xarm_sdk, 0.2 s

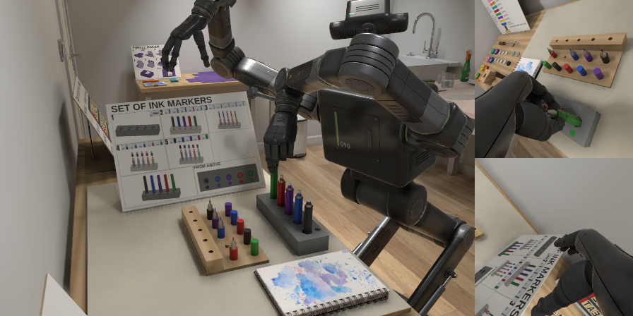R 449 -339 373, 0 0 -100, 100 0 0, 96, tips 15 -12 123, 21 106 124, 4 106 125, -13 107 122, -28 104 102. L 375 -53 139, 0 0 -100, -82 -57 1, 3, tips 15 -33 124, 17 -59 126, 6 -44 68, -10 -40 60, -21 -40 54. Base. Camera 1026 709 536, -54 -77 -35, -81 58 -2
right.set_servo_cartesian([448.7, -339.0, 372.7, 179.9, -0.1, 90.0])
right.set_gripper_position(850)
right.move_thumb(15.0, -12.0, 123.1)
right.move_index(21.1, 105.6, 124.2)
right.move_middle(4.0, 106.3, 125.3)
right.move_ring(-12.5, 106.7, 121.6)
right.move_little(-28.1, 104.4, 102.2)
left.set_servo_cartesian([374.6, -53.3, 139.1, 179.7, -0.1, -55.5])
left.set_gripper_position(30)
left.move_thumb(14.9, -33.1, 124.5)
left.move_index(16.7, -59.0, 125.5)
left.move_middle(6.2, -43.9, 67.6)
left.move_ring(-10.1, -40.0, 59.6)
left.move_little(-21.5, -39.8, 54.0)
base.move(0.0, 0.0, 0.0)

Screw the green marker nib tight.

right.set_servo_cartesian([449.2, -339.0, 372.5, 179.9, 0.0, 90.0])
left.set_servo_cartesian([374.6, -53.0, 139.1, 179.7, 0.0, -84.0])
left.set_gripper_position(0)
left.move_thumb(16.2, -50.8, 118.5)
left.move_index(18.2, -42.2, 119.3)
left.move_middle(6.2, -44.0, 65.9)
left.move_ring(-10.1, -41.0, 58.0)
left.move_little(-21.1, -40.1, 52.9)
base.move(-0.1, 0.0, 0.0)
